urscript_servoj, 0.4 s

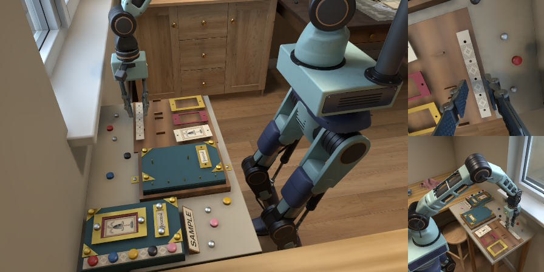R joints 27 50 21 94 -25 40 -81, 549 -109 54, 0 0 -100, 100 -3 0, 34. Torso joints 407. Base. Camera 509 729 632, -16 -75 -65, -98 21 0
servoj([0.4743, 0.8801, 0.3715, 1.6441, -0.4441, 0.7060, -1.4216])
rq_move(192)
set_torso([0.407])
set_base([0.000, 0.000, 0.0000])

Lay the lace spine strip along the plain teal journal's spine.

servoj([0.4692, 0.8814, 0.3664, 1.6509, -0.4478, 0.6938, -1.4143])
set_base([0.000, 0.000, 0.0001])
